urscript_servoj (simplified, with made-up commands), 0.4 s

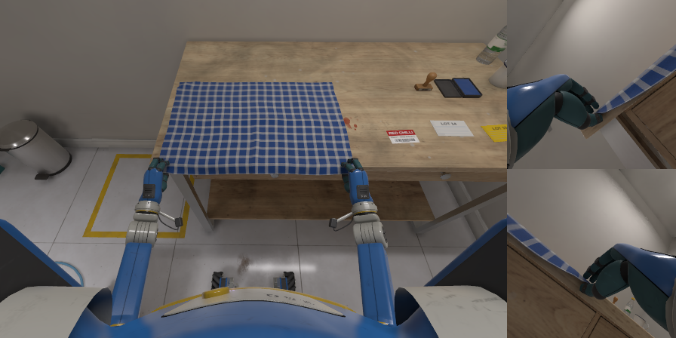R joints -19 2 8 95 -31 24 36, 507 -298 884, 87 0 -50, 50 0 87, 11, tips 16 31 124, 21 56 126, 4 59 125. L joints -20 6 2 96 -14 21 21, 510 285 884, 87 0 -50, -50 0 -87, 11, tips 15 -33 125, 21 -59 125, 4 -59 125. Torso joints 722. Base. Head 0 58. Camera 120 0 1498, 53 0 -85, 0 -100 0
right: servoj([-0.3360, 0.0345, 0.1420, 1.6644, -0.5456, 0.4182, 0.6267])
right: rq_move(226)
right: set_thumb([0.016, 0.031, 0.124])
right: set_index([0.021, 0.056, 0.126])
right: set_middle([0.004, 0.059, 0.125])
left: servoj([-0.3405, 0.0980, 0.0415, 1.6676, -0.2488, 0.3704, 0.3644])
left: rq_move(226)
left: set_thumb([0.015, -0.033, 0.125])
left: set_index([0.021, -0.059, 0.125])
left: set_middle([0.004, -0.059, 0.125])
set_torso([0.722])
set_base([0.000, 0.000, 0.0000])
set_head([-0.0011, 1.0116])

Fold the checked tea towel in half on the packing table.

right: servoj([-0.3432, 0.0361, 0.1394, 1.6745, -0.5455, 0.4142, 0.6290])
right: rq_move(255)
right: set_thumb([0.015, 0.039, 0.125])
right: set_index([0.021, 0.047, 0.125])
right: set_middle([0.004, 0.051, 0.125])
left: servoj([-0.3568, 0.1003, 0.0383, 1.6874, -0.2479, 0.3663, 0.3668])
left: rq_move(255)
left: set_thumb([0.015, -0.042, 0.125])
left: set_index([0.021, -0.050, 0.126])
left: set_middle([0.004, -0.051, 0.125])
set_head([-0.0022, 1.0111])
